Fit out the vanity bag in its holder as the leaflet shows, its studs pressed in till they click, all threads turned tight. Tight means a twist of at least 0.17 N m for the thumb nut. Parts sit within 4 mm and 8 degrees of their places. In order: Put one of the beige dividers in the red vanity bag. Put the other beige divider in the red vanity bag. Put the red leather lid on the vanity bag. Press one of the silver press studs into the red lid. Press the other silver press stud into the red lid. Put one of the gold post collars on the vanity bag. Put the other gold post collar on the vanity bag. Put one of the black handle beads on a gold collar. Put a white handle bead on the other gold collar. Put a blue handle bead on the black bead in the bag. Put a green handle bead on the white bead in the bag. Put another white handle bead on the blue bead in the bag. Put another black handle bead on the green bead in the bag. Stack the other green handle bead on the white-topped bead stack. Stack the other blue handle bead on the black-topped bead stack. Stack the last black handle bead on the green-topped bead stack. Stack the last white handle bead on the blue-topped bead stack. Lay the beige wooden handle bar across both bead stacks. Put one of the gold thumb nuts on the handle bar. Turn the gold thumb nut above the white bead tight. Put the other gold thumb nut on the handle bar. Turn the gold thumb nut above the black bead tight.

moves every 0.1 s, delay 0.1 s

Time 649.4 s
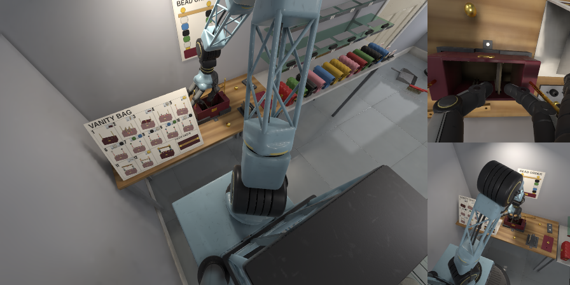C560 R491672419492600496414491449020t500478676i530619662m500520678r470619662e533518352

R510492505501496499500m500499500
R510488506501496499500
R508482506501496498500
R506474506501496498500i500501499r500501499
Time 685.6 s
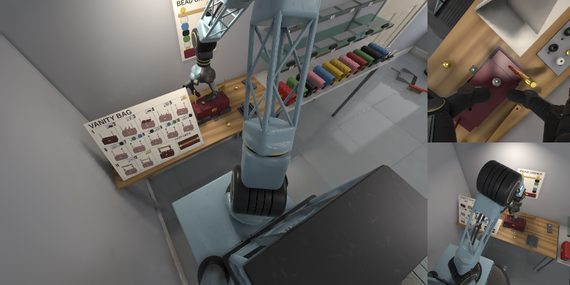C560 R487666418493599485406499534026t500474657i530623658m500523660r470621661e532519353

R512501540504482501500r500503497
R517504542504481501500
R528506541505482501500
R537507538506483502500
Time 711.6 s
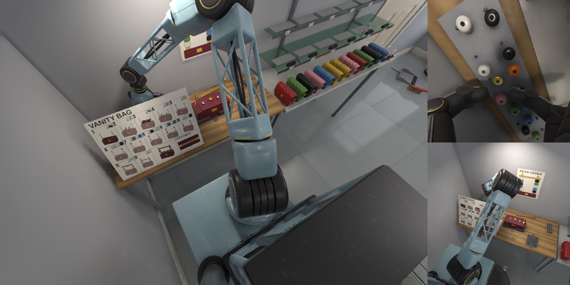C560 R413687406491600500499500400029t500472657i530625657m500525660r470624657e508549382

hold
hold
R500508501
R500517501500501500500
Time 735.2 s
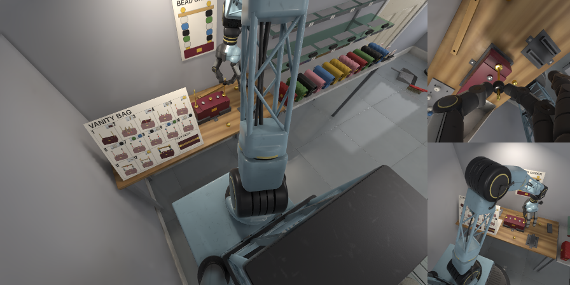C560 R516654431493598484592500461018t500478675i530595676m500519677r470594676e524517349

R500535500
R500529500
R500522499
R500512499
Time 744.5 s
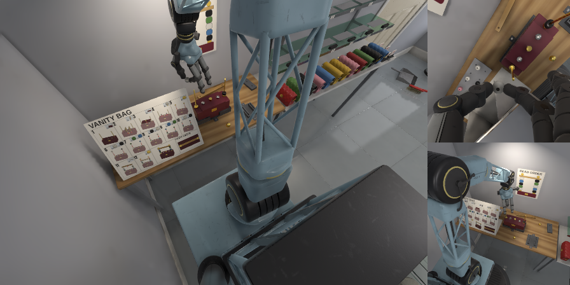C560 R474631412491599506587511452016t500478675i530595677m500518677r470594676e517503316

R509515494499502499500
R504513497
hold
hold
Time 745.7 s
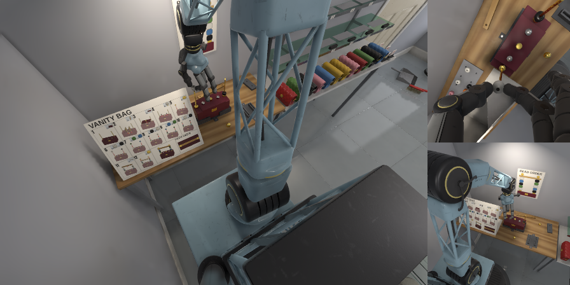C560 R478640409492600504585509449016t500478675i530594677m500518677r470594676e517504318

R500505500
hold
hold
hold
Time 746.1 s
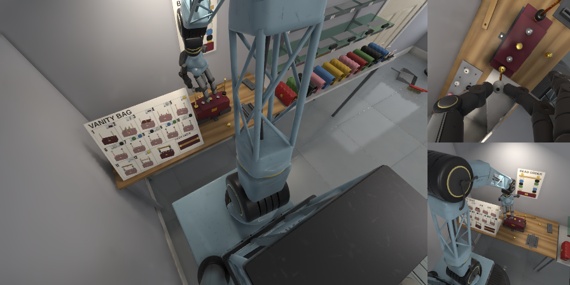C560 R478642409492600504585509448016t500478675i530594677m500518677r470594676e517504319

R500512500
R500524500
R500533500e496507520
R500535500
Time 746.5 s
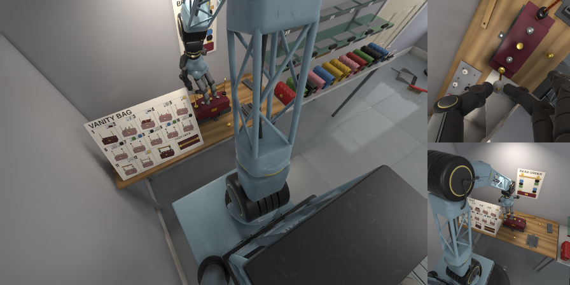C560 R478647409493600504585509448016t500478675i530594677m500518677r470594676e515505322

R501536499
R500535500
R500529500
R501522499
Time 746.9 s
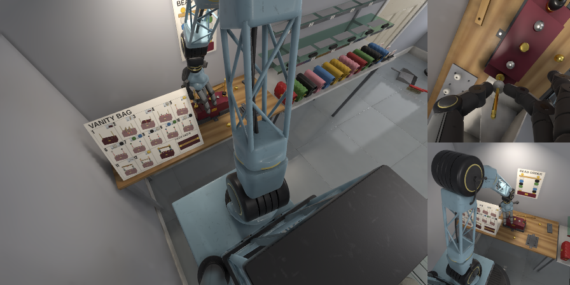C560 R478663409493600504585509448016t500478675i530594677m500518677r470594676e512510334

R501512499
hold
hold
R500499500t500511496m500486495
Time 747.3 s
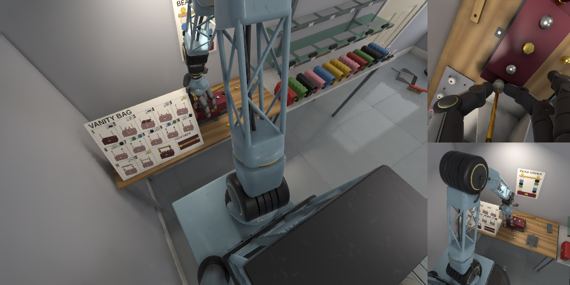C560 R479668409492600504585509448016t500478675i530594677m500518677r470594676e511511336

Rt500504499m500495499
R500498500t500499500m500501500
hold
R500498500t500499500m500500499
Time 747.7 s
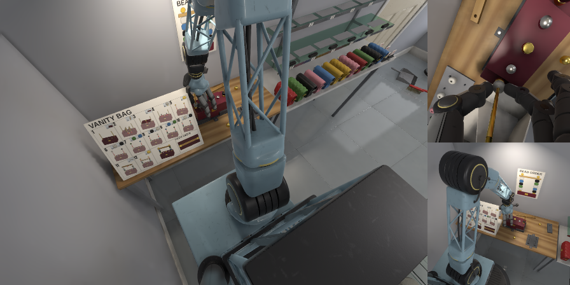C560 R479667409492600504585509448019t500478675i530594677m500519678r470594676e511511335

R500497500t500499500m500500499
R500491500500499500500t500497500i500502499m500503500r500502499
R499485499t500493500i500511494m500507500r500511495
R498481498500498500500t500493500i500517491r500517491
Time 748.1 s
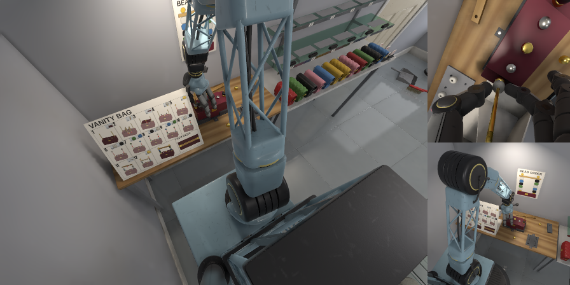C560 R479665409492600504586509449023t500475676i530595676m500521677r470595676e512510333

R497480496500496499500t500496500i500520488r500521488
R493479493500492498500i500516489r500518488
R488476489500488498500i500513490r500513490
R479471489500482497500i500509492r500507494
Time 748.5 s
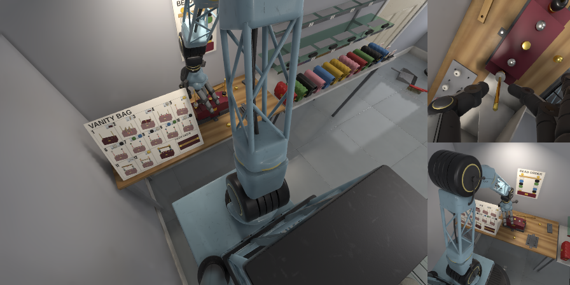C560 R476656407494600504590507456034t500470676i530616664m500527678r470618663e513507326

R471468491500475495500i500506495r500504496
R464469500499469494500r500503498
R462472509499466494500
R460480512499467495500
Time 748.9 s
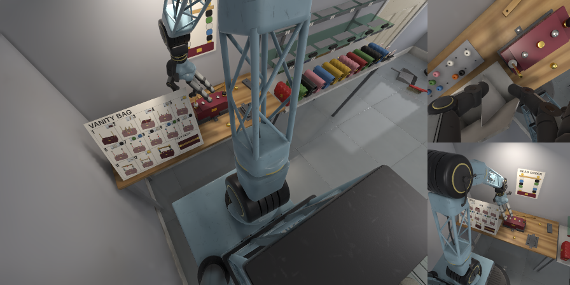C560 R466644404499600503599502487034t500470676i530624657m500527678r470623658e512506322

R459490507499471496500
R458503499499475497500e486509518
R457514492500478499500
R455525484500479500500
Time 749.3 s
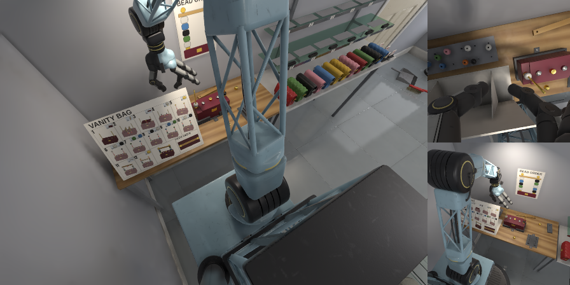C560 R449640407504600502595495530034t500470676i530624657m500527678r470625657e506509328

R451533477501479501500
R450538474501479501500
R451538475501479501500
R451538477500480501500
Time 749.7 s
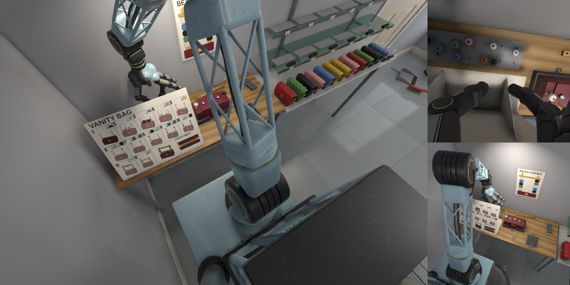C560 R427654397504600504579495561034t500470676i530624657m500527678r470625657e493516336

R451539479500481501500
R454539482500483500500e468526520
R459538485499485500500e470527520
R469533491499489501500
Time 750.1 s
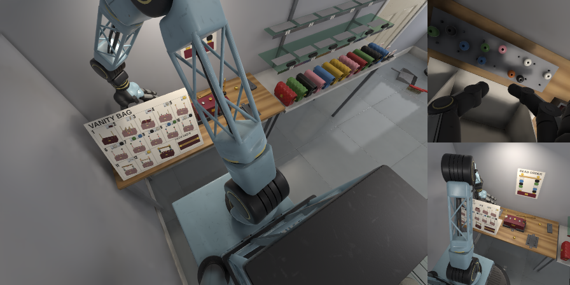C560 R409668390503600505562494579034t500470676i530624657m500527678r470625657e482524342

R479527495499493501500
R489522499500496501500
R495519500
R499511500
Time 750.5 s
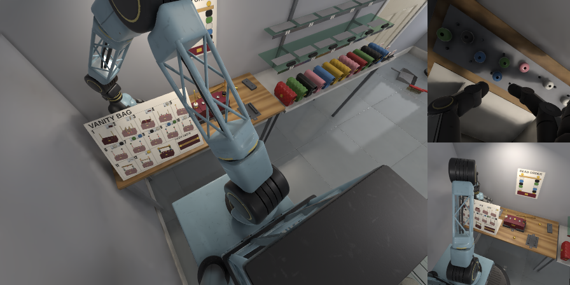C560 R399682387503600504551496586034t500470676i530624657m500527678r470625657e472534348

R500503500
hold
hold
R501508500
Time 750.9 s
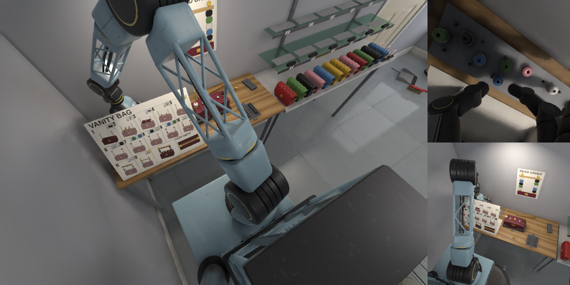C560 R398684387502600504551496586034t500470676i530624657m500527678r470625657e471534348

R500516500
R500519500
R500515500
R501508500
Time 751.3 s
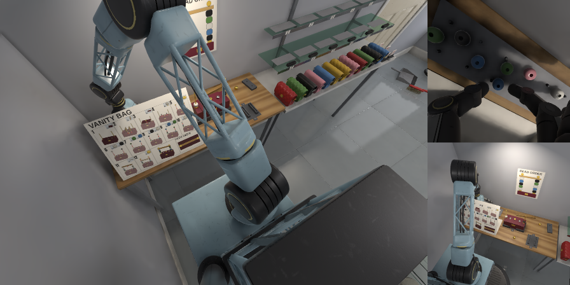C560 R398690387502600504551496586034t500470676i530624657m500527678r470625657e469537350

hold
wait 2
Rt500503500m500498500
Rt500505500m500496500
hold
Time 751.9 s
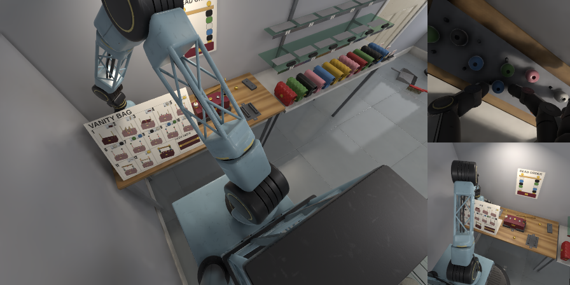C560 R398691387502600504551496586032t500471676i530624657m500526678r470625657e468537350

Rt500504500m500496500
Rt500504500m500496500
Rt500504500
Rt500504500m500496500
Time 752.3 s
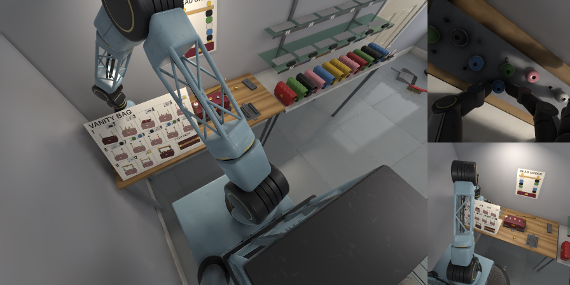C560 R398691387502600504551496586022t500476676i530624657m500521678r470625657e468537350

Rt500499500m500500501
Rt500505498i500498502m500492497r500497502
Rt500510496i500493506m500484494r500493506
Rt500514495m500479491r500493506
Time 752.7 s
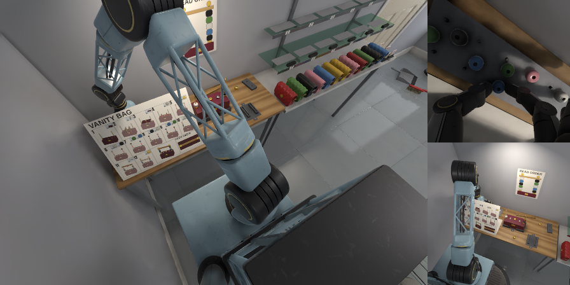C560 R398691387502600504551496586019t500478675i530622659m500519677r470622659e468537350

Ri500492506m500481492r500492506
R500496500t500514495i500492506m500481492r500492506
R500489500i500492506r500492506
R501485500i500492505m500480492r500492505
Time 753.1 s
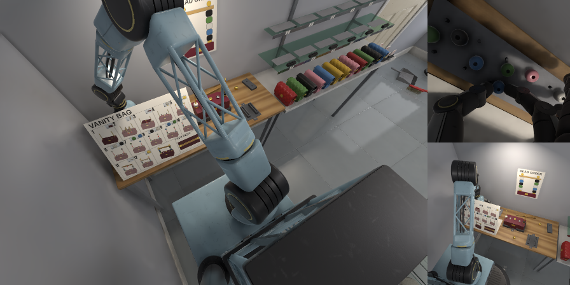C560 R398689387502600504551496586017t500479675i530613667m500519677r470612667e469536349

R503485500i500492505r500492505
R509486501i500492505r500492505
R516482503i500492505r500492505e518487498
R527477508i500493504r500492504e526482498
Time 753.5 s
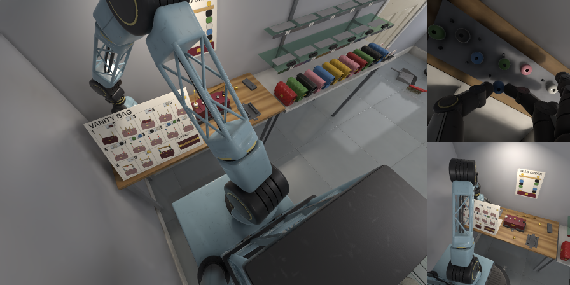C560 R402682388502600504551496586017t500479675i530603673m500519677r470603673e474532348

R540473515e534479497
R549472521499500500500e540478497
R553471527i500498501r500497501e541481498
R553472530498499499500e540483498
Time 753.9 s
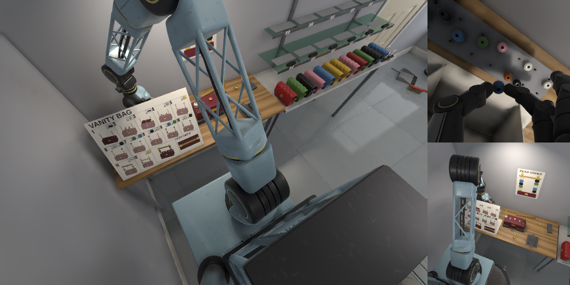C560 R420671396501600504551496586017t500479675i530599675m500519677r470597675e490523346

R553472529e538484497
R554472528499498499500
R555472527
R555473526500498499500
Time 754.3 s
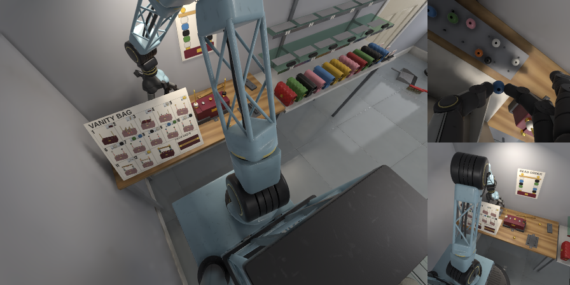C560 R440661406502600502549497587017t500479675i530598675m500519677r470595676e502518345

R555473526
R556473525500498500500
R557473524500498500500
R557474523500498500500e528492489
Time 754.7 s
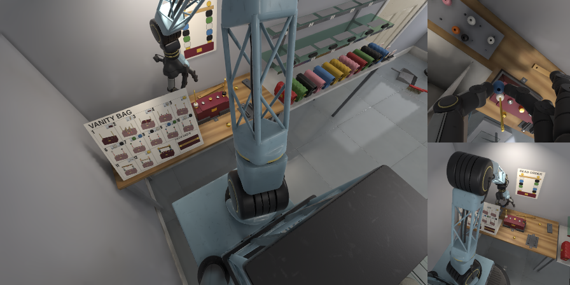C560 R467648418501600503547497588017t500479675i530598675m500519677r470595676e518511338

R558475521500498499500
R560477518500498499500
R561478514500497499500
R561480512500497500500
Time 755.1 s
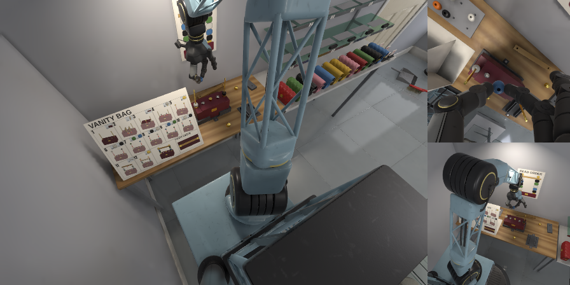C560 R492638426502600503543496590017t500479675i530598675m500519677r470595676e528508332

R559483511500497500500
R550490510
R537498507501499499500
R523506505500499499500
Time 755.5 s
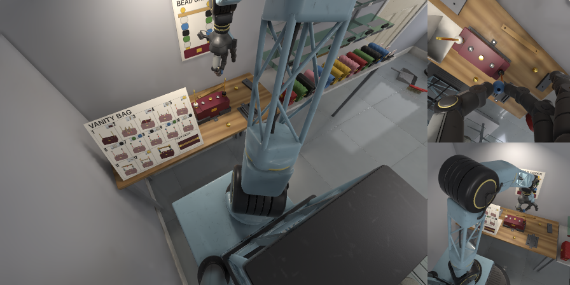C560 R511633430501600503541497591017t500479675i530598675m500519677r470595676e532507329

R512512502
R504512501
R501507500
hold
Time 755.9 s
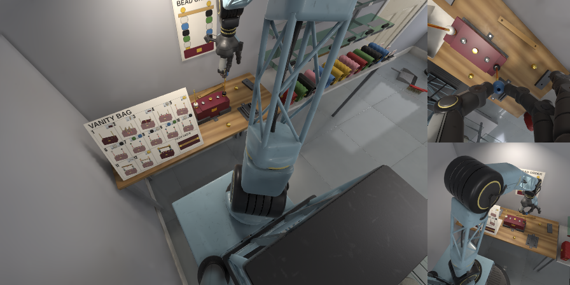C560 R516637430501600503540496592017t500479675i530598675m500519677r470595676e534508331

hold
hold
R499504499501500500500
R498508499
R498509500
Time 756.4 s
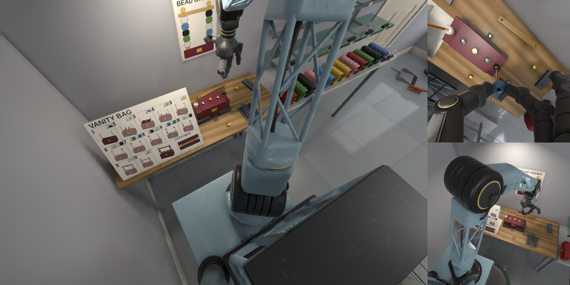C560 R516639430502600504540496592017t500479675i530598675m500519677r470595676e534508332

R499507500
R500506500
R500506500
R500504500
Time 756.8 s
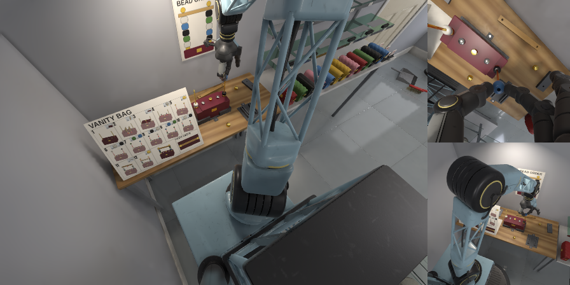C560 R515641430502600504540496592017t500479675i530598675m500519677r470595676e534508333

hold
hold
hold
R500514500e505503507
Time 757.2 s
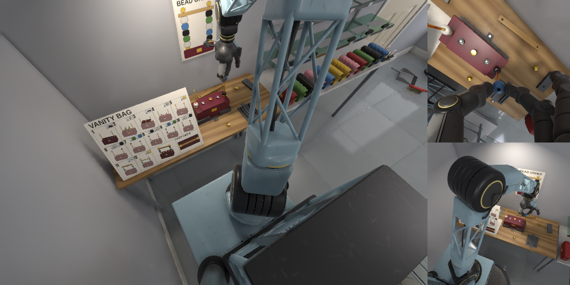C560 R515642430502600504540495592017t500479675i530598675m500519677r470595676e534509333

R501528500
R501539500
R500539500
R499534499
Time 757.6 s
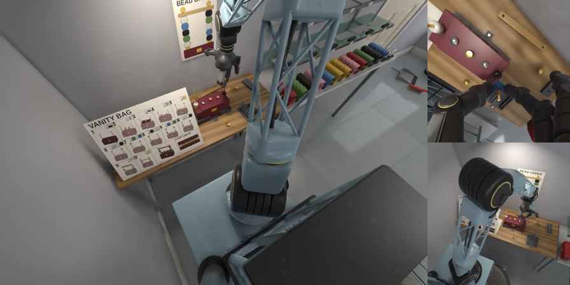C560 R516656430502600504540496592017t500479675i530598675m500519677r470595676e535512342

R500526500
R500514500
R500505500
hold
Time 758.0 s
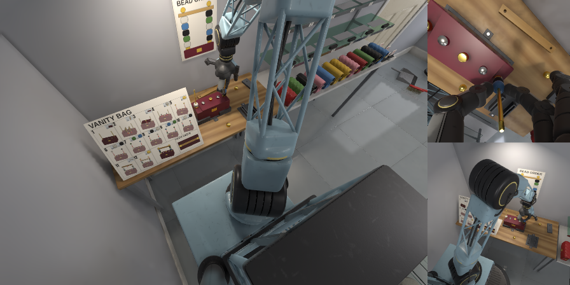C560 R516663430502600504540496592017t500479675i530598675m500519677r470595676e535515346

hold
Rt500507498m500490497
R500499499t500501500m500499500
Rt500499500m500501500
hold
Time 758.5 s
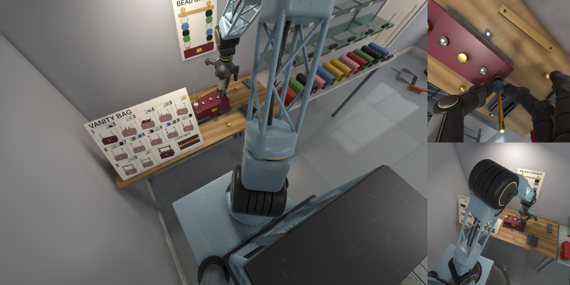C560 R516663430502600504540495592019t500478675i530598675m500520678r470595676e535515346

Rt500499499m500500499
Rt500499499m500500499
Rt500495500i500502499m500504500r500502499
Rt500493500i500514492m500506500r500515492
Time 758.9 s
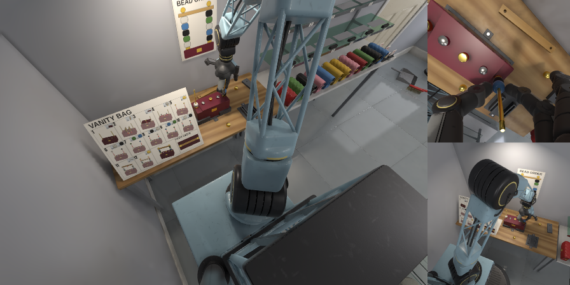C560 R516663430502600504540495592022t500477675i530598675m500521677r470595676e535515346

Rt500494501i500516490m500506501r500517491
Ri500515490r500516490
Ri500513491r500515489
R500499500i500512491r500513490
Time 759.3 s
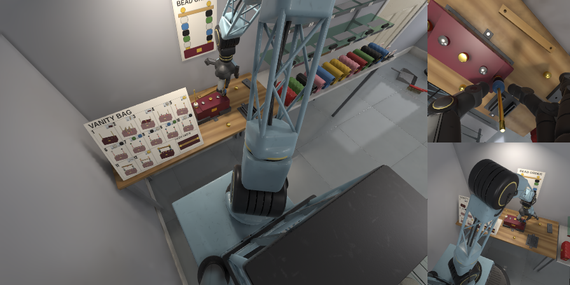C560 R516663430502600504540495592034t500471676i530614666m500527678r470612667e535515346

R500498500r500509493
R500497500i500505496r500505496
R500494500500499500500
R500489501
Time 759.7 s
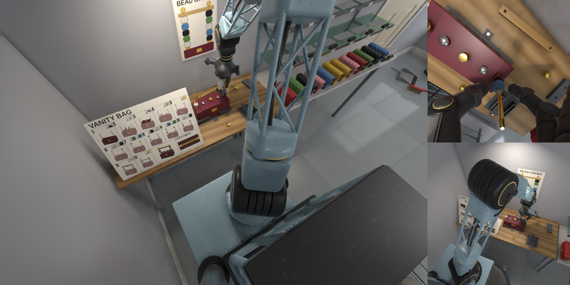C560 R516662430502600504540496592034t500470676i530624658m500528678r470623658e535514345

R497486501500496500500r500501499
R493485501500493500500
R487487500500486499500
R480490498500477498500
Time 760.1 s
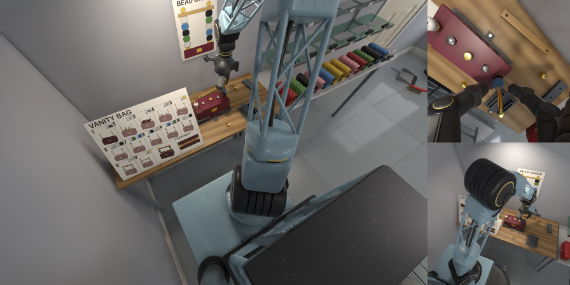C560 R514657430501600504533495594034t500470676i530624657m500528678r470624657e535513342

R474493495500470497500
R471496492499465496500
R470498489499463496500
R470499488499462496500e499500501
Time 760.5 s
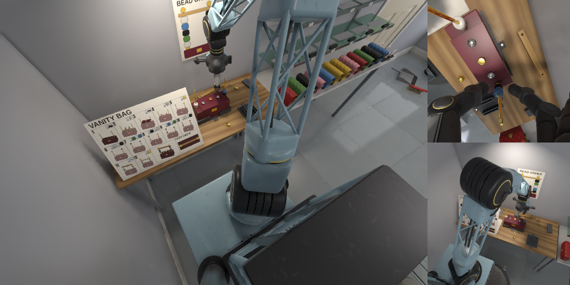C560 R504654429504600505494495600034t500470676i530625657m500528678r470624657e533512341

R470499488498462496500
R471499489498463496500
R470500489498463496500
R469499490497463496500
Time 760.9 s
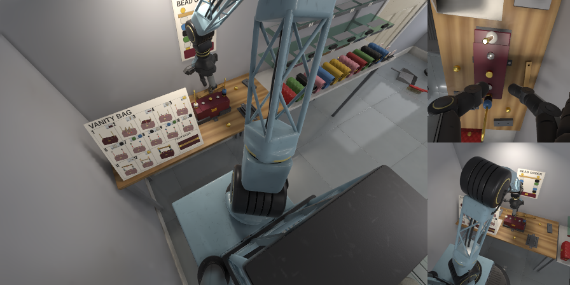C560 R490654423507600506437500577034t500470676i530625657m500528678r470624657e531512342

R467499492497463495500
R465500495497463495500
R463500496496463496500e495510517
R462501496496463496500e495512520
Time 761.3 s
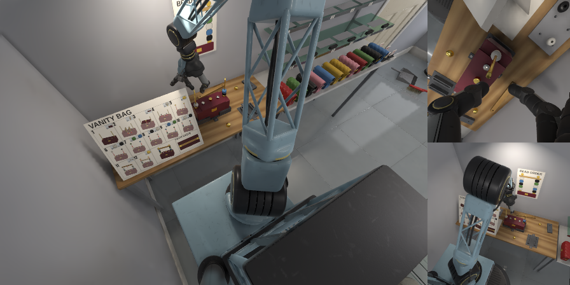C560 R476653420511599507406508532034t500470676i530625657m500528678r470624657e529515347

R460501495496463495500e492512519
R458501491496463495500e488512518
R458502489496463495500e486513518
R459504488496463495500e485514519
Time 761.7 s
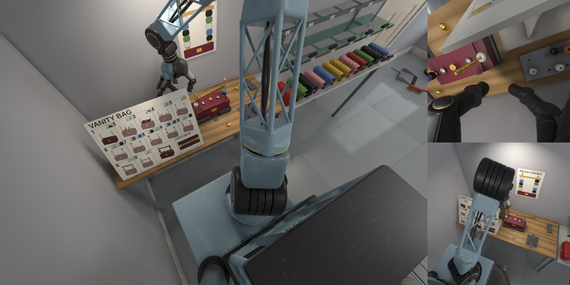C560 R459654417514599508404516478034t500470676i530625657m500528678r470624657e524520355

R458506487496463494500
R458508486496463494500
R458509486496463494500
R459511485496463494500
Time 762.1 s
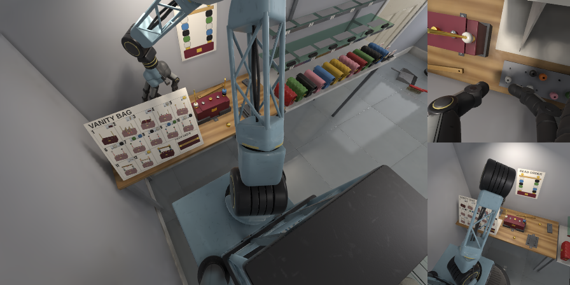C560 R442656412518598510431520430034t500470676i530625657m500528678r470624657e516527363

R459514483496463494500e477522520
R460516482496464494500
R461517482496464494500
R460517481496463493500
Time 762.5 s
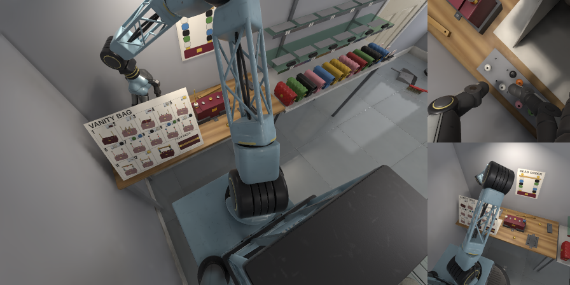C560 R425662405521597514479519404034t500470676i530625657m500528678r470624657e505537370

R460518480496463492500
R460519481496464492500e466528512
R461519483496466492500e467529511
R462518486495468492500e467529509
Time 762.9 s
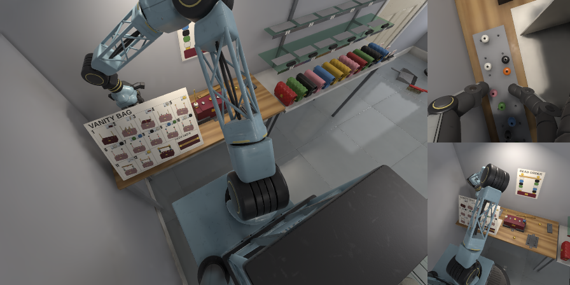C560 R408670397523595520533512406034t500470676i530625657m500528678r470624657e491548376

R467517490496473493500e470526506
R474517495497480495500
R483515499498487497500
R489513501499492498500
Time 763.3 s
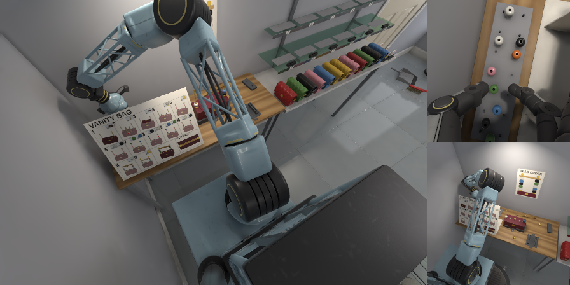C560 R395677394524594523565502424034t500470676i530625657m500528678r470624657e480558378

R493513501500495499500
R496513501
R498511500500499500500
hold
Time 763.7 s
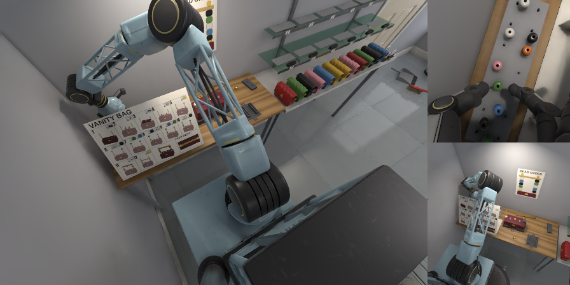C560 R393683394525594524569500428034t500470676i530625657m500528678r470624657e477562379

hold
R501499500
hold
hold
